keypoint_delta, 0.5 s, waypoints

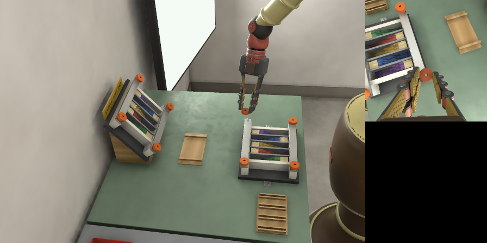R 155 904 1119, -19 92 -35, -89 -1 45, 27. Base. Camera 1022, -6 65 76, 100 8 0

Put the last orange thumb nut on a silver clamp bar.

R508510494497499503513500493
